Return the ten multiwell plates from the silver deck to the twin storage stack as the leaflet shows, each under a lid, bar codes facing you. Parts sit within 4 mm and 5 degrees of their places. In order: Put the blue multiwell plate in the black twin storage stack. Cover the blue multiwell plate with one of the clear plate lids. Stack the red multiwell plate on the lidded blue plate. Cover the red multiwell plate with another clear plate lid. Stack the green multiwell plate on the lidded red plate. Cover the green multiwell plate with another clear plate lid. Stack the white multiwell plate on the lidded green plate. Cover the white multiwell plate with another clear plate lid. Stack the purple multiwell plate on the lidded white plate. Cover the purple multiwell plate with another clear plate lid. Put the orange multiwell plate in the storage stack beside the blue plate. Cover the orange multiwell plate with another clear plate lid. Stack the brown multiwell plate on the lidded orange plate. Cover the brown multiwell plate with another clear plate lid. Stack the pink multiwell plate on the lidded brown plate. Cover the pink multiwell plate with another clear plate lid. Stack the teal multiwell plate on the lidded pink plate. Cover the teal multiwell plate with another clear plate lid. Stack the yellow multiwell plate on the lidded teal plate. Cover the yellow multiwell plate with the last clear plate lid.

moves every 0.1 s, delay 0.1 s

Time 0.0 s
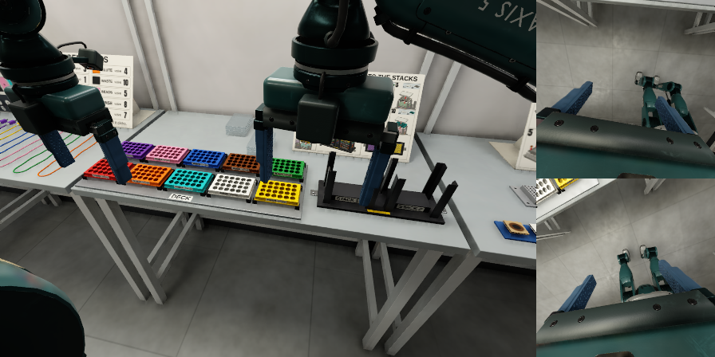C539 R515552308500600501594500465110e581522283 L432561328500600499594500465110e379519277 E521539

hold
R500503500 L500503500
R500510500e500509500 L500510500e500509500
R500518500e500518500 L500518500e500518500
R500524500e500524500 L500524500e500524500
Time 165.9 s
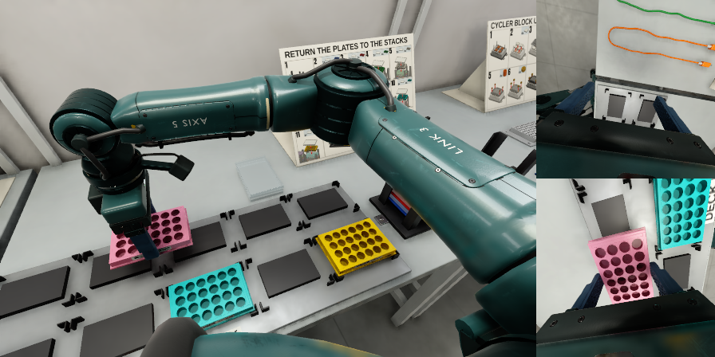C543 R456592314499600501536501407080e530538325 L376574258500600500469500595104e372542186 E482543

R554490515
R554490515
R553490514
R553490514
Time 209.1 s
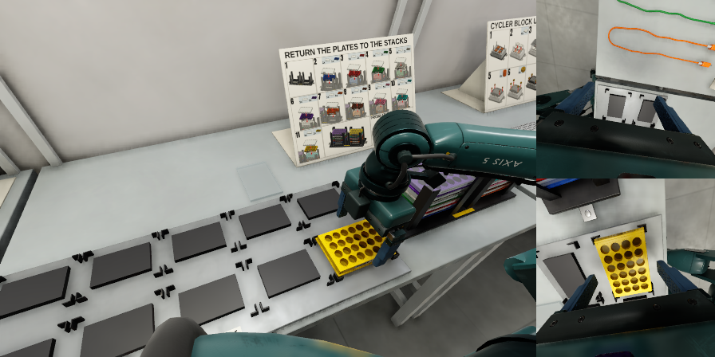C543 R543604317500600500536500407104e615548297 L376574258500600500469500595104e372543187 E482543

R500512499
hold
hold
R500500500
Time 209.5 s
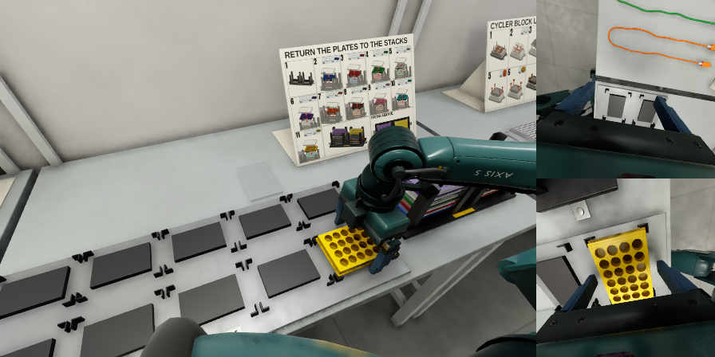C543 R543608317500600500536500407104e615550297 L376574258500600500469500595104e372543187 E482543

hold
R500500500500500500466
hold
hold
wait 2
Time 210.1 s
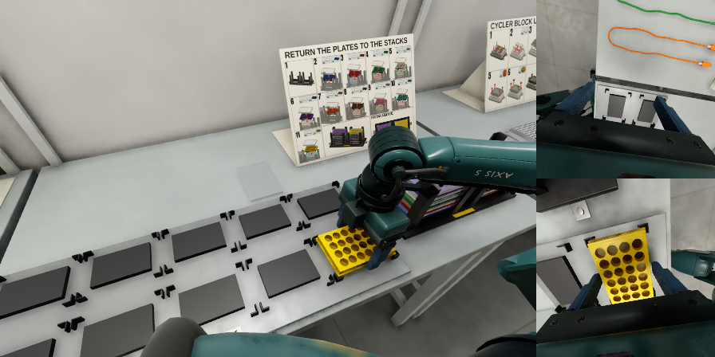C543 R543608317500600500536500407083e615550297 L376574258500600500469500595104e372543187 E482543

hold
R500498500
R500488500
R501476501
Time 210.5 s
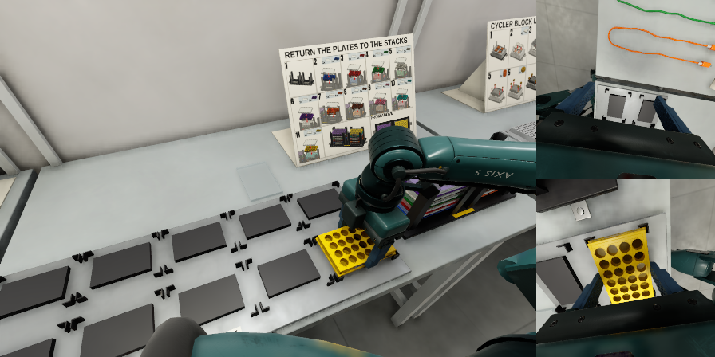C543 R543608317500600500536500407080e615549297 L376574258500600500469500595104e372543187 E482543

R505462503
R511452505
R518449509
R524453513
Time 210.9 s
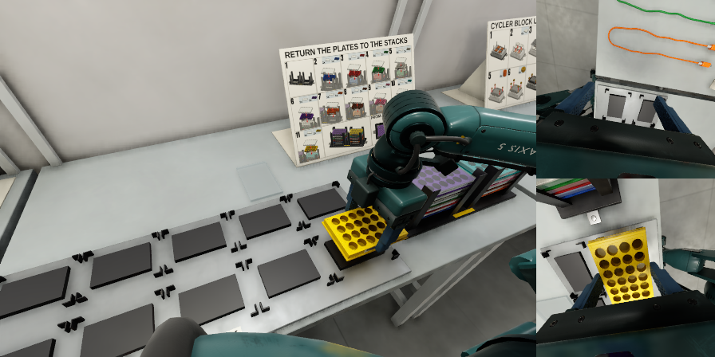C543 R546594318500600500536500407080e617545296 L376574258500600500469500595104e372543187 E482543

R532462517
R540472521
R546483524500500500500
R548490525
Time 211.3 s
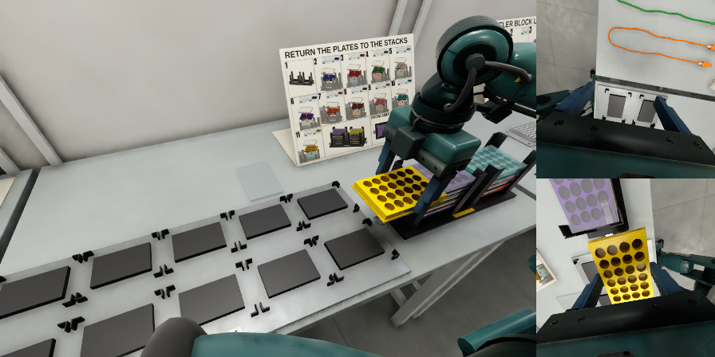C543 R559577324500600500536500407080e621541289 L376574258500600500469500595104e372543187 E482543

R549495526
R549498526
R549500526
R550502526
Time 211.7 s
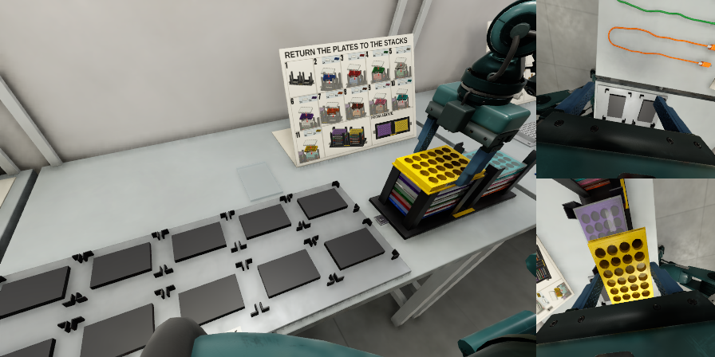C543 R579574335500600499536500407080e625540280 L376574258500600500469500595104e372543187 E482543

R550503526
R549503526
R549503526
R548504526
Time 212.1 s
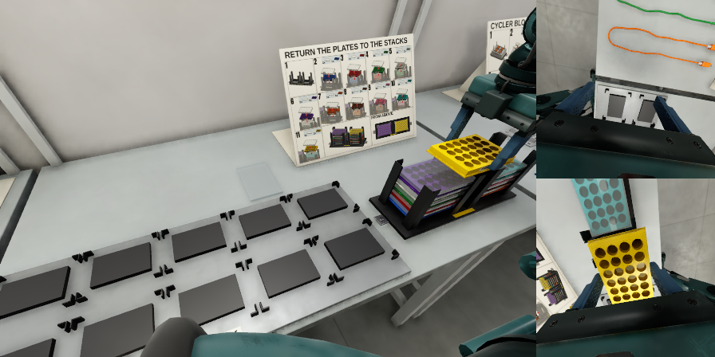C543 R600575346499600499536500407080e626540279 L376574258500600500469500595104e372543187 E482543

R546505524
R541505522
R530504517
R520502512
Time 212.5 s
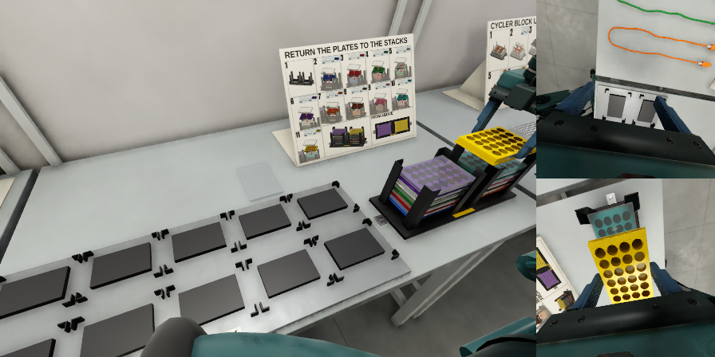C543 R619576356499600499536500407080e624541284 L376574258500600500469500595104e372543187 E482543

R512501507
R507501504e499498502
Re500497500
hold
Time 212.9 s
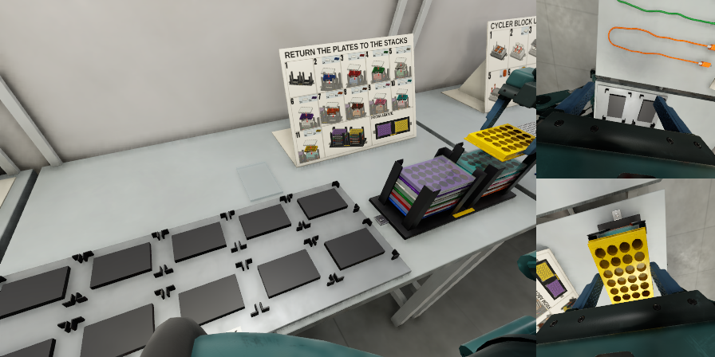C543 R626577359500600500536500407080e622541287 L376575258500600500469500595104e372543186 E482543

hold
R500500501
hold
hold
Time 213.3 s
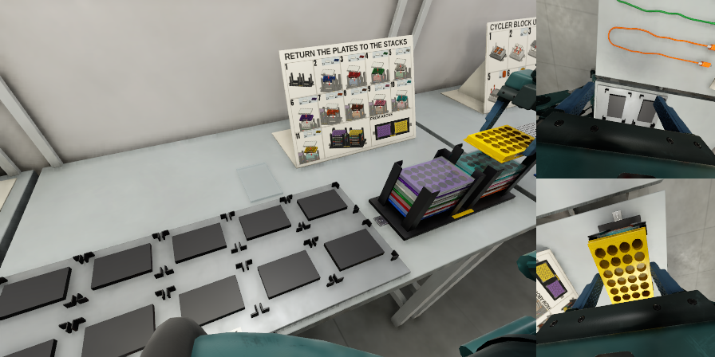C543 R626578359500600500536500407080e622542287 L376575258500600500469500595104e372543186 E482543

hold
R500504500e500506499 Le499506502
R500509500e501507498
R501512500
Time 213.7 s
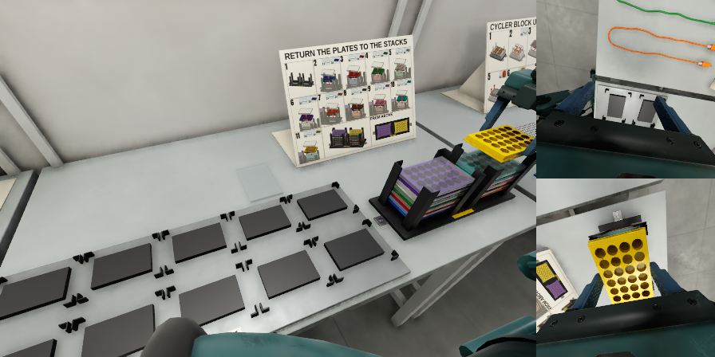C543 R626578359500600500536500407080e622542287 L376574258500600500469500595104e372543187 E482543

R500511500
R500513500
R500514500
R500514500
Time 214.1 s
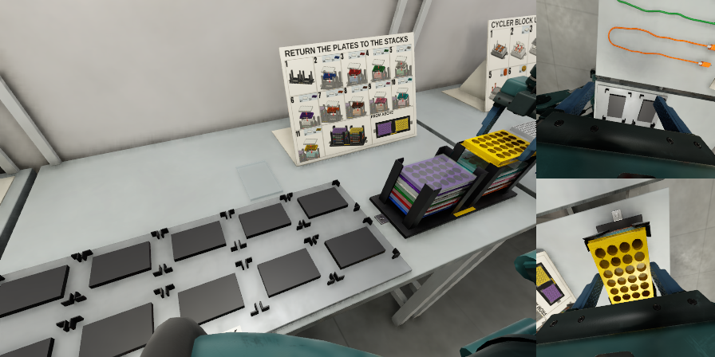C543 R626583360500600500536500407080e622542286 L376573258500600500469500595104e372543187 E482543

R500513499501500500500
R500510500
R500507500
hold
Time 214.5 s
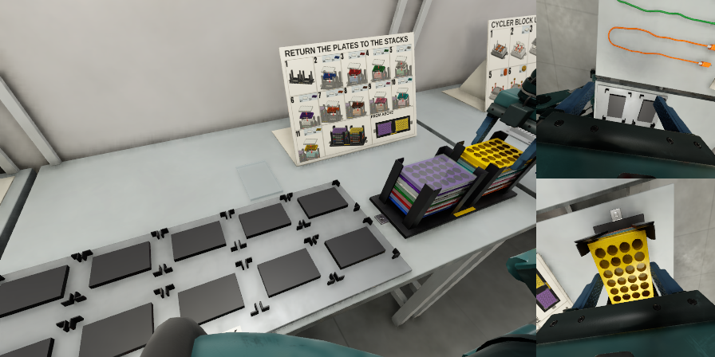C543 R626587359500600500536500407080e623542285 L376573258500600500469500595104e372543187 E482543

R500501500
hold
hold
R500501500500500500524
hold
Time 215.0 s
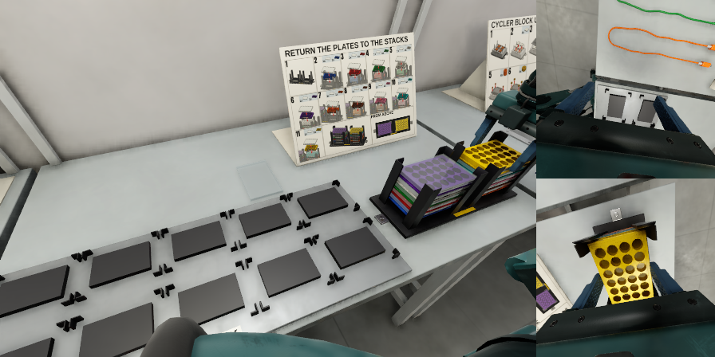C543 R626588359500600500536500407080e623542285 L376573258500600500469500595104e372543187 E482543

hold
hold
hold
hold
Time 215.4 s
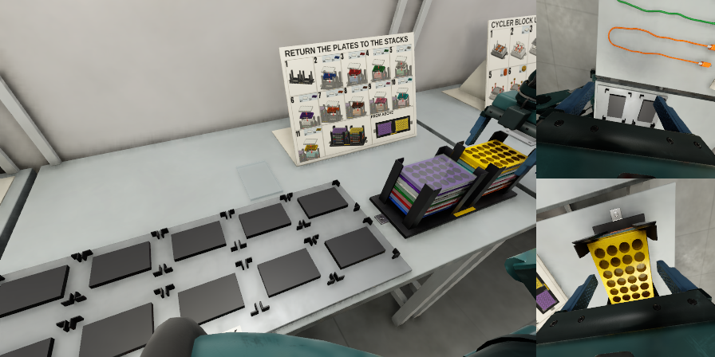C543 R626588359500600500536500407104e623542285 L376573258500600500469500595104e372543187 E482543

R500494500
R499483500
R492476501500497500500
R481474502500492500500
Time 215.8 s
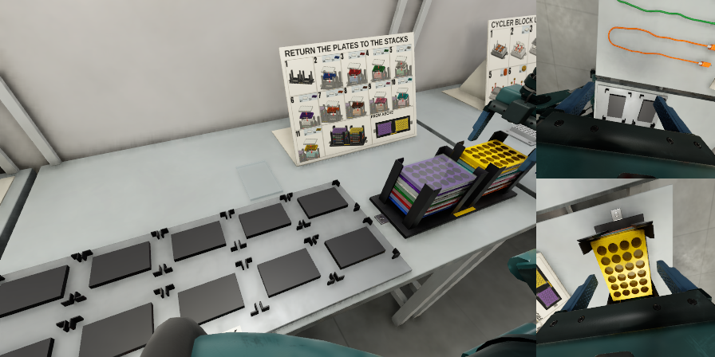C543 R626584359500600500536500407104e623542286 L376573258500600500469500595104e372543187 E482543

R467479503500487500500
R454485504500484500500
R448491504500483500500
R445493505500482500500
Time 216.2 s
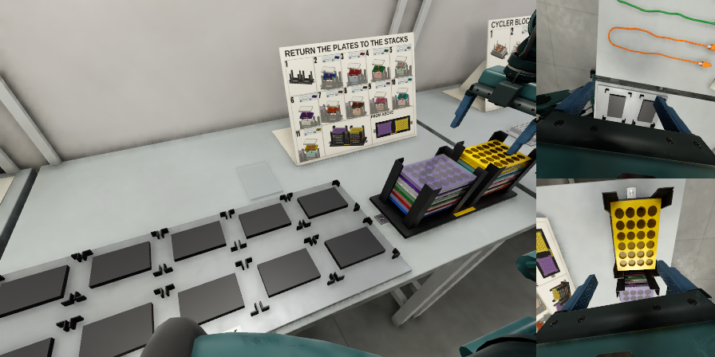C543 R610576361500600501553500416104e621542289 L376573258500600500469500595104e372543187 E482543

R445495504499482500500
R445495504499482500500
R445496504500483501500
R445498505500483501500
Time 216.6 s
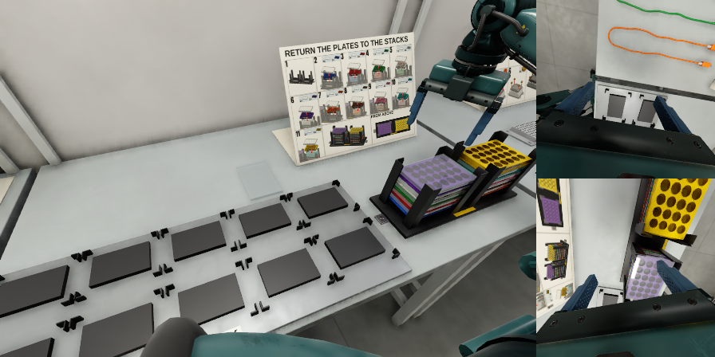C543 R584573363500600500576500435104e614544299 L376573258500600500469500595104e372543187 E482543

R446502505500483500500
R446508504500482500500
R447512504500482500500e478502521
R448515504500482501500e476503521
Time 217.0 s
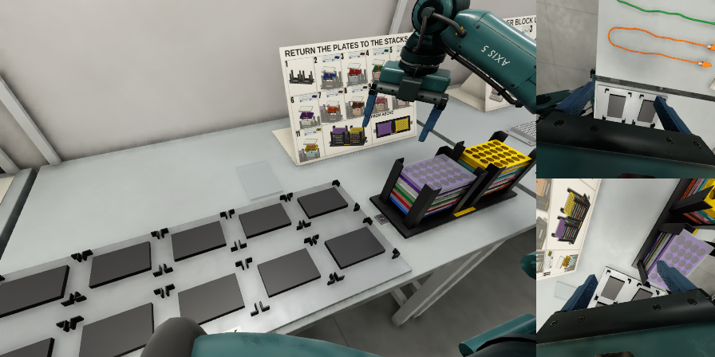C543 R565575364501600500588500453104e607546307 L376573258500600500469500595104e372543187 E482543

R448516504500483501500
R448518504500483500500
R448517504500483500500
R449518504500483500500
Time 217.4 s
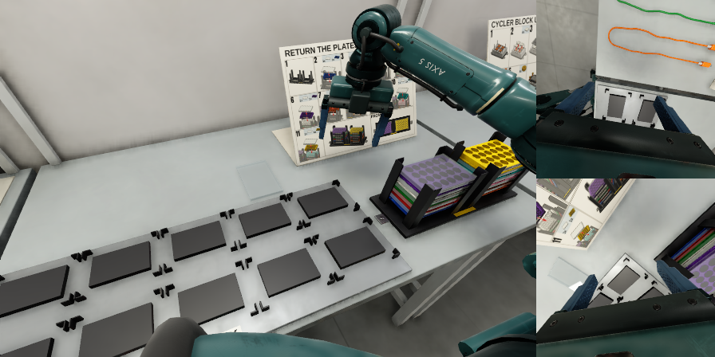C543 R542582366501600500597500477104e596548316 L376573258500600500469500595104e372543187 E482543

R449519503500482500500
R449519504500482501500
R449519504500483501500
R449519504501483500500
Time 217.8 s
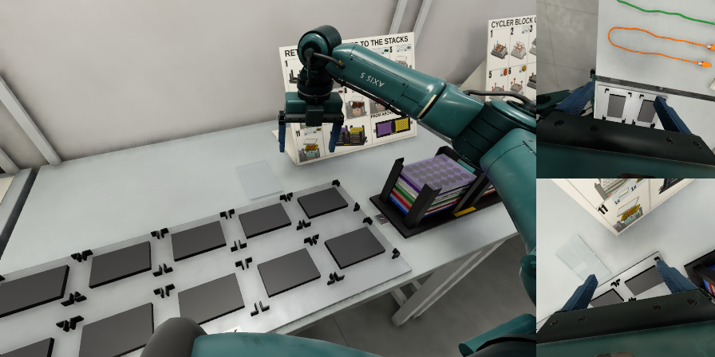C543 R521590368500600499600500503104e581551323 L376573258500600500469500595104e372543187 E482543

R451518503501483500500
R454516503501484501500
R463513503500487501500
R474509503500491500500
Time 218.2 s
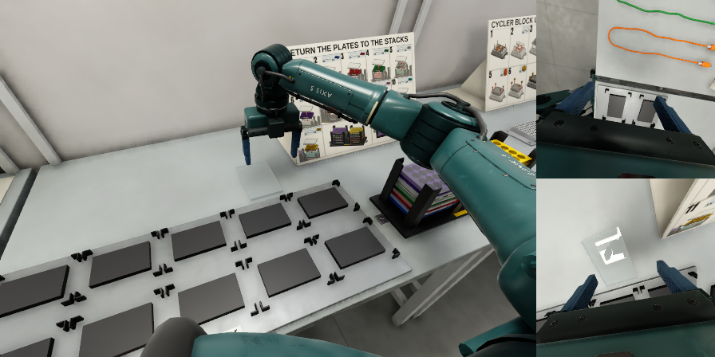C543 R501597370500600500596500527104e563553327 L376573258500600500469500595104e372543187 E482543

R484506502501495500500
R490504501
R494502500500499500500
hold
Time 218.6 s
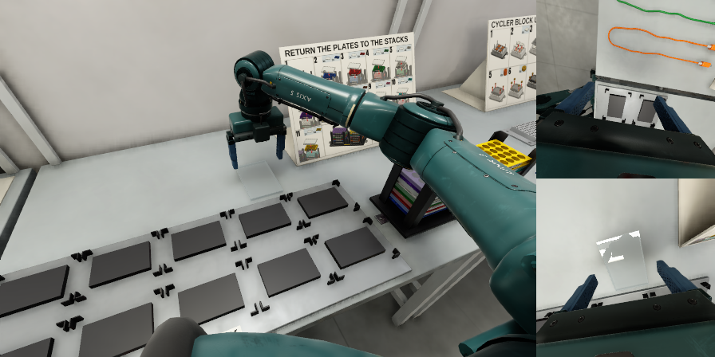C543 R494600370500600500594500533104e556554328 L376573258500600500469500595104e372543187 E482543

hold
R501500500
hold
hold
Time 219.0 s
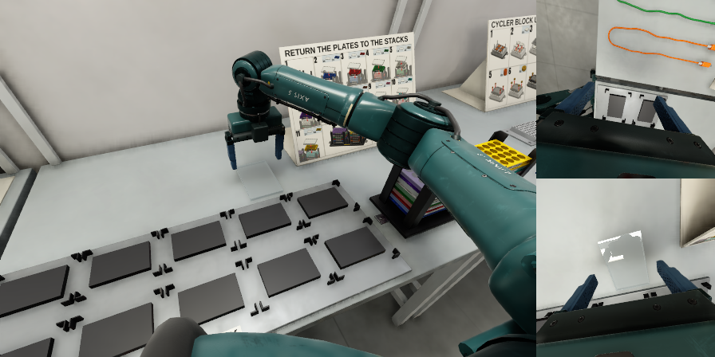C543 R494600370500600500594500534104e555553328 L376573258500600500469500595104e372543187 E482543

R502511497500499500500
R503522495
R503527495500499500500
R501523497
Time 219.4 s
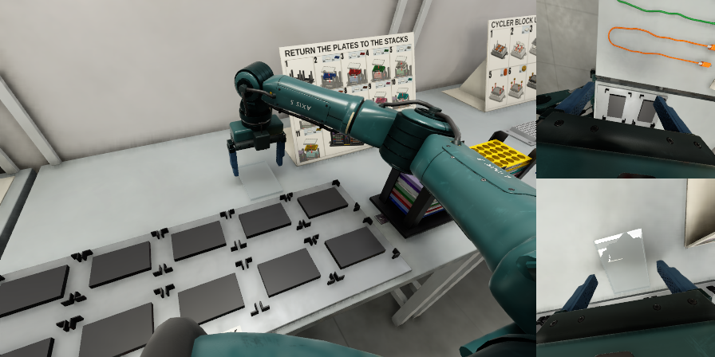C543 R495606369500600500594500534104e556556327 L376573258500600500469500595104e372543187 E482543

R500517498
R500511499
R500506500
hold
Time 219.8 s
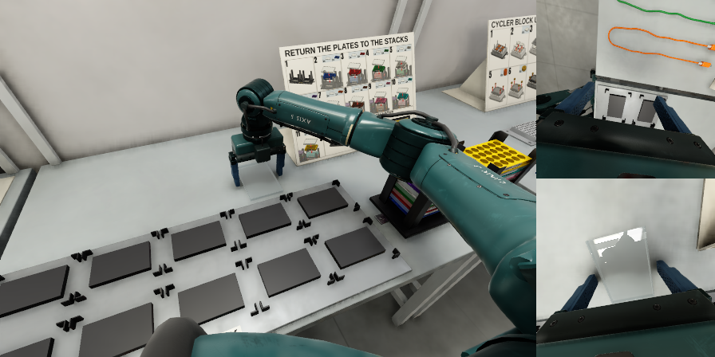C543 R495612368500600500594500535104e557559327 L376573258500600500469500595104e372543187 E482543

hold
hold
R500499500500499500472
hold
hold
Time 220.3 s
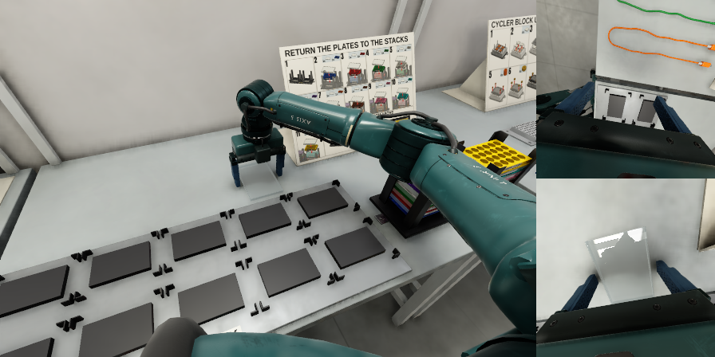C543 R495612368500600500593500536098e557559327 L376573258500600500469500595104e372543187 E482543

hold
hold
hold
R500494500
R500483500
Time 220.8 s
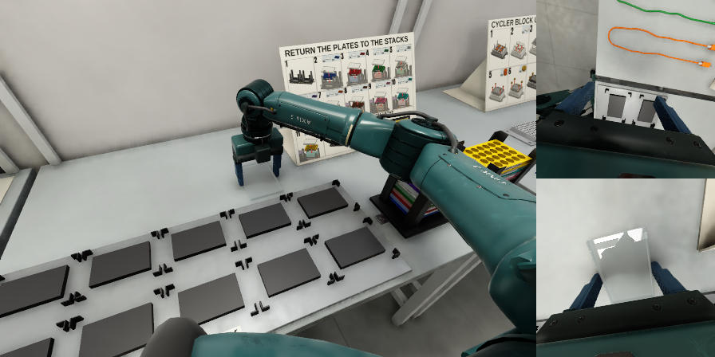C543 R495612368500600500593500536085e557559327 L376573258500600500469500595104e372543187 E482543

R501471500500503501500
R503463500500508500500
R506457500500512500500
R511452499500515500500
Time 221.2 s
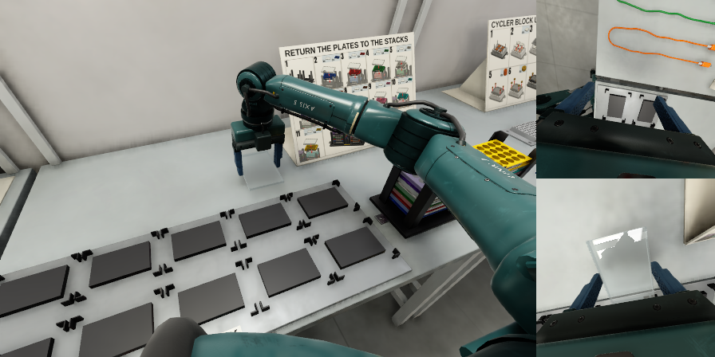C543 R496599368500600500596500528085e558553328 L376573258500600500469500595104e372543187 E482543

R520451499500516500500
R529454499500516500500e523470500
R537462498499516500500e533468496 Le500500500
R545472497499516500500e539472492
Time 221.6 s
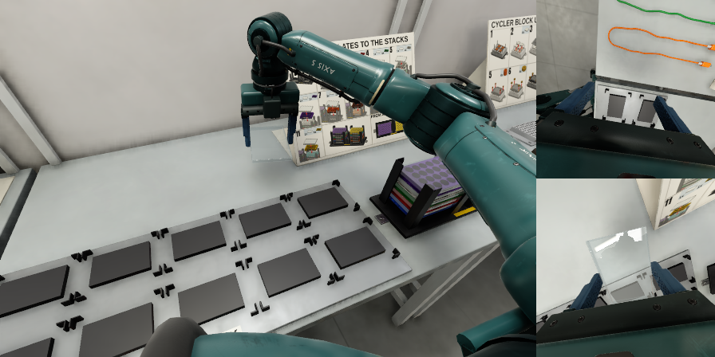C543 R503582368500600501600500509085e565545328 L376573258500600500469500595104e372543187 E482543

R551483497499517500500e544484487
R554491497500517500500
R555497496499516499500
R555499497499516500500
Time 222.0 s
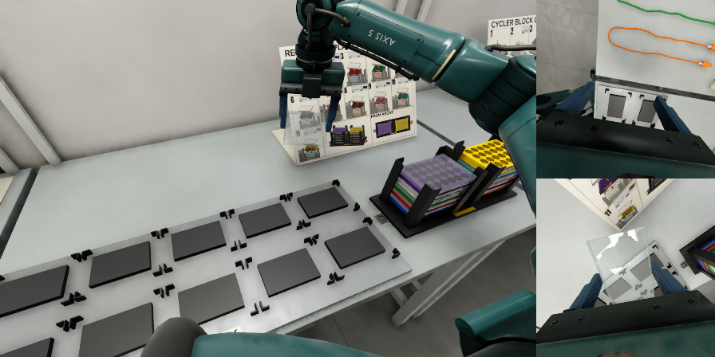C543 R527573366500600501598501481085e587537321 L376573258500600500469500595104e372543187 E482543

R555501497500516500500
R555501497500516500500
R555501496500516499500
R555501496500516499500
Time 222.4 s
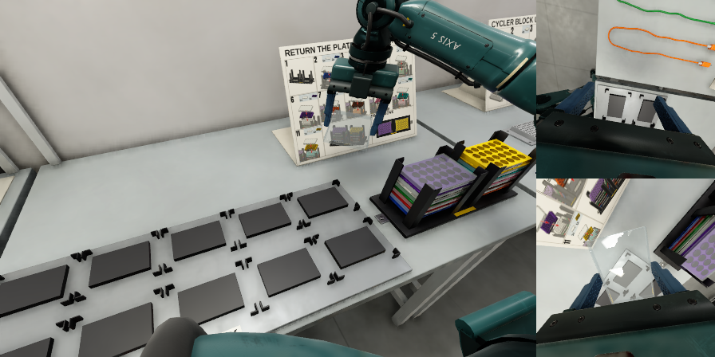C543 R547573365499600501592501461085e599538314 L376573258500600500469500595104e372543187 E482543

R555502497500516500500
R556502497499517500500
R556502497499517500500
R555502496500516499500
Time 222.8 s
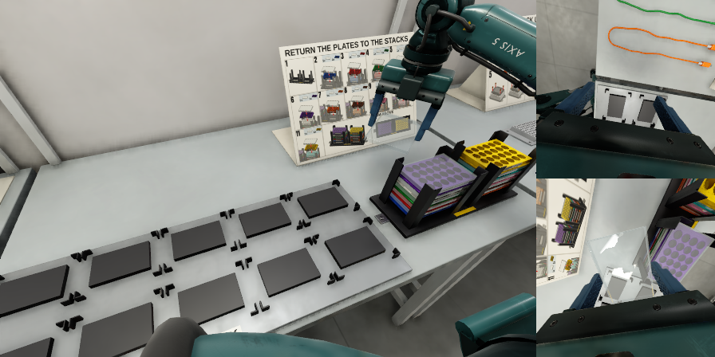C543 R571574363500600500580500440085e611539303 L376573258500600500469500595104e372543187 E482543

R555503496500516499500
R555503496500516500500
R555503497500516500500
R555502497500516499500
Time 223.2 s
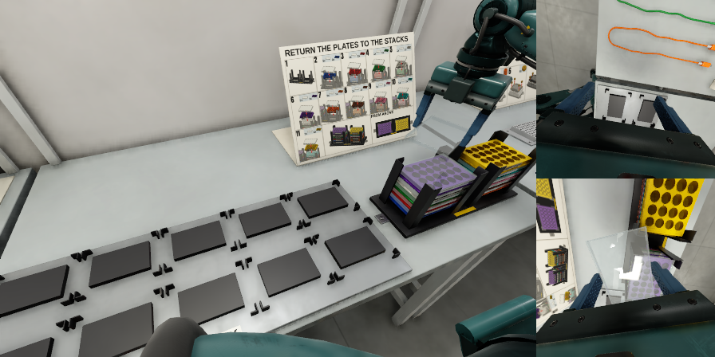C543 R594575362500600500564500423085e618540294 L376573258500600500469500595104e372543187 E482543

R553502497500516499500
R550502496500515499500
R541502497501512500500
R529502498501508500500
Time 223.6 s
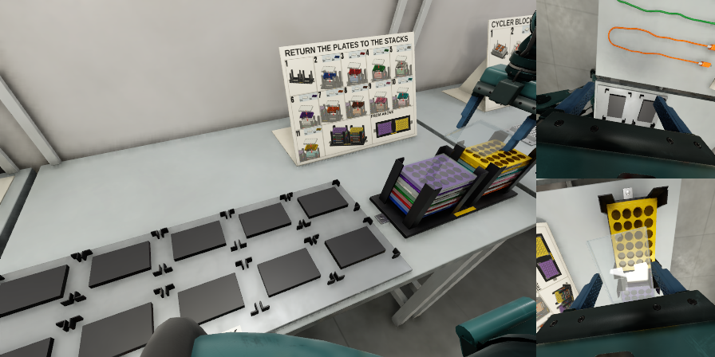C543 R618576360500600500542500409085e622540287 L376573258500600500469500595104e372543187 E482543

R518501499500505499500
R510500499500503499500
R505500500
hold
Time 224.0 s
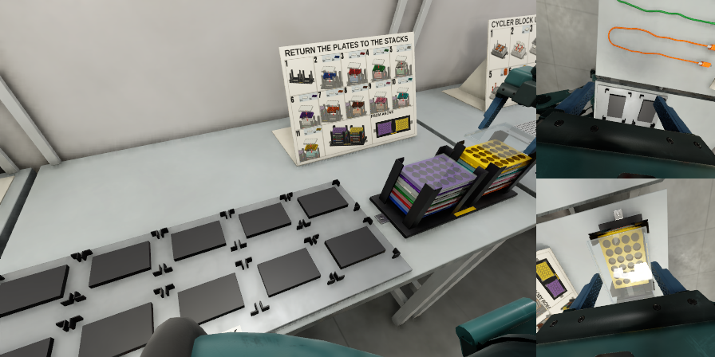C543 R625576359500600500536500407085e622540287 L376573258500600500469500595104e372543187 E482543

hold
R500500500
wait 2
R500506500
R500511500
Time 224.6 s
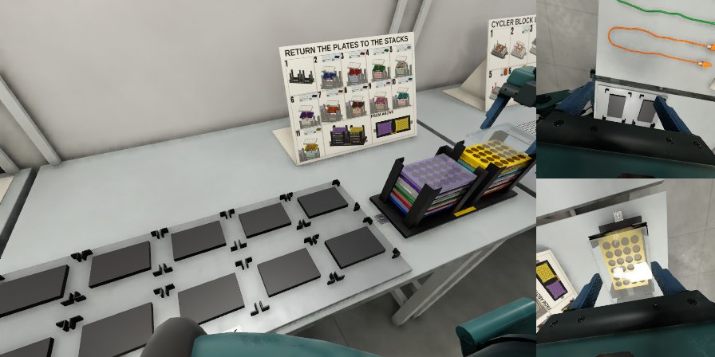C543 R626577359500600501536500407085e622540287 L376573258500600500469500595104e372543187 E482543

R500513500
R500513500
R500514500
R500514500
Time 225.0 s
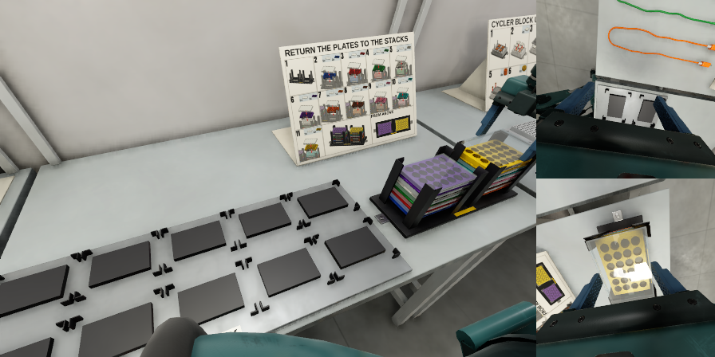C543 R626582359501600501536500407085e623541286 L376573258500600500469500595104e372543187 E482543

R500512500
R500508500
R500504500
hold
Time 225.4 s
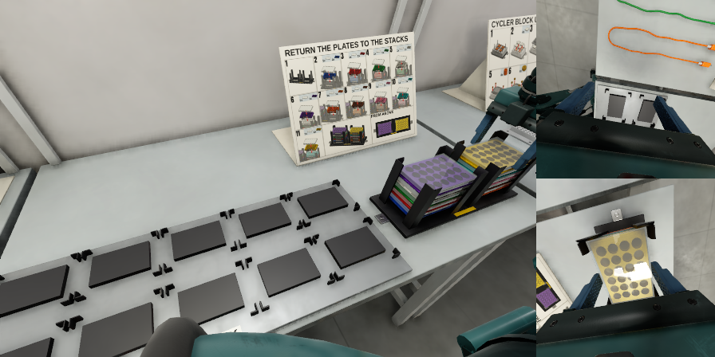C543 R626586359500600501536500407085e623541285 L376573258500600500469500595104e372543187 E482543

hold
R500501500499500500519
hold
hold
hold
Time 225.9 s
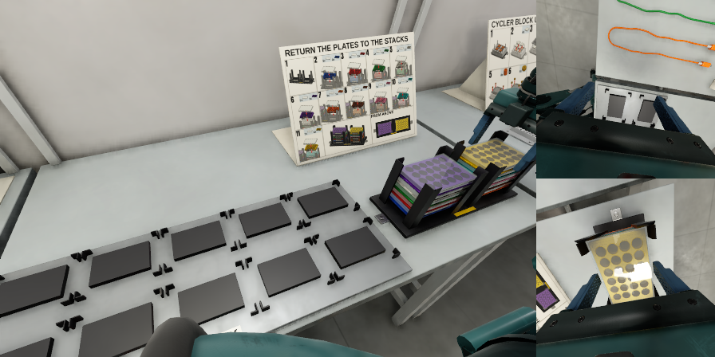C543 R626587359500600500536500407101e623541286 L376573258500600500469500595104e372543187 E482543

hold
hold
R500493500
R501482499
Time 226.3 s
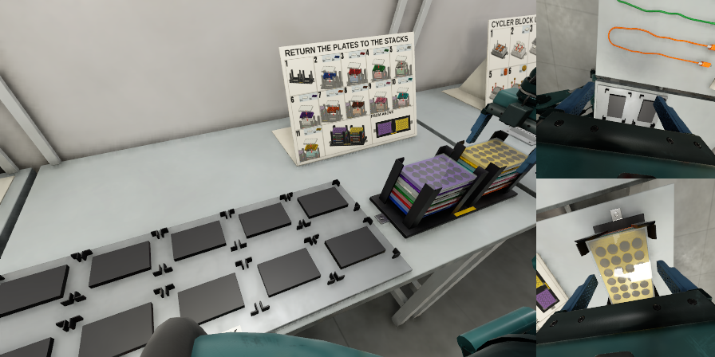C543 R626587359500600500536499407104e623541286 L376573258500600500469500595104e372543187 E482543

R503473490
R507469475
R511471461
R513477453
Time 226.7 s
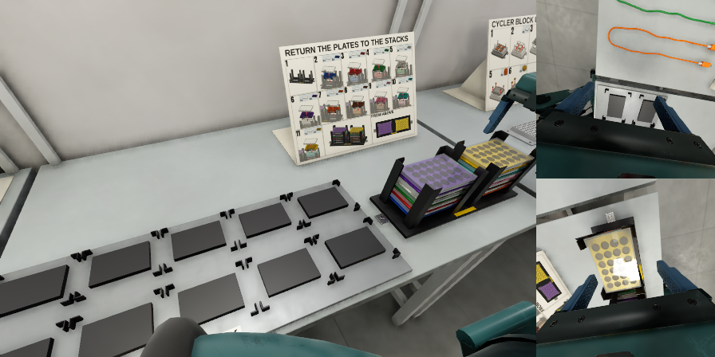C543 R629574350501600500536500407104e626540278 L376573258500600500469500595104e372543187 E482543

R514483450e513502456 Le501500500
R514486449500500501500e511503455
R514487449e507496453 Le500499499
R515486448e504487451
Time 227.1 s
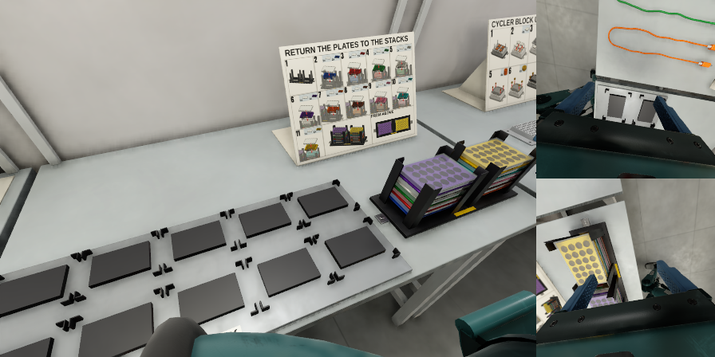C543 R634569331500600501536501407104e630541264 L376573258500600500469500595104e372543187 E482543

R515486450e500480451
R513487454e495473451
R510489462e492472460
R507491474e493480473
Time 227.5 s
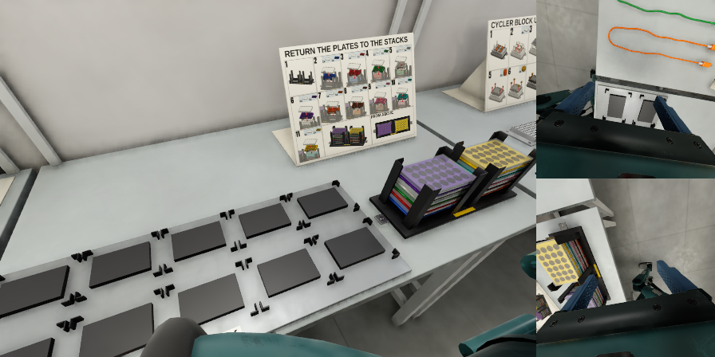C543 R640562310500600500536500407104e629529239 L376573258500600500469500595104e372543187 E482543

R505495484e494484482
R504498490e495487488
R502499495500501500500
hold
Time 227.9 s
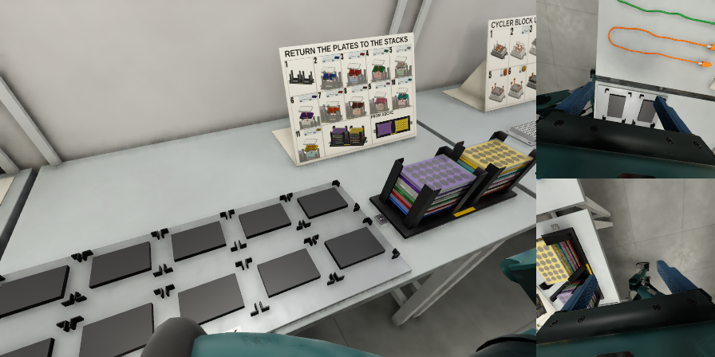C543 R641561305500600500536500407104e627525234 L376573258500600500469500595104e372543187 E482543

R500500500
hold
hold
hold
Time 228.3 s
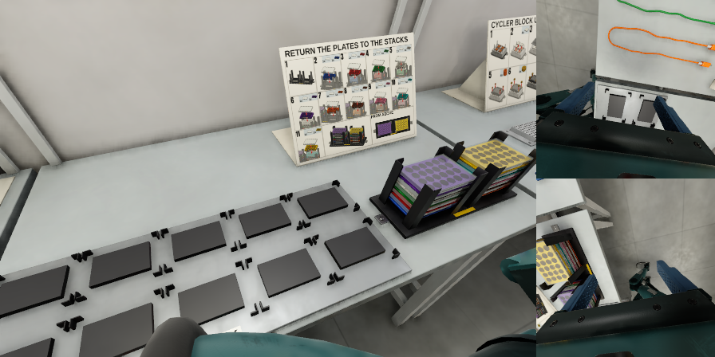C543 R641561304500600500535500407104e627525234 L376573258500600500469500595104e372543187 E482543

hold
hold
hold
hold
